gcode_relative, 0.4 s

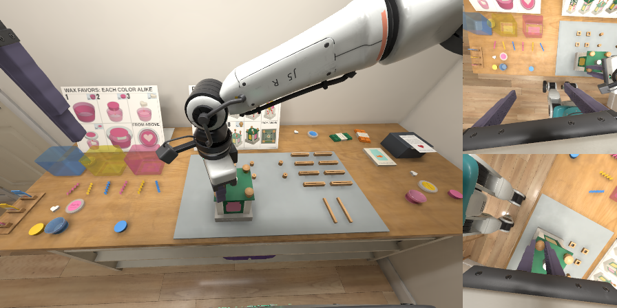R 371 22 168, 0 0 -100, 95 31 0, 24. L 331 290 403, 0 0 -100, 18 -98 0, 128. Base. Camera 151 -3 543, 70 -3 -72, -4 -100 0

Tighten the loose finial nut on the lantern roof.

T1 G91 G1 X0.0 Y0.0 Z0.0 A0.1 B0.0 C-0.2 S38.6
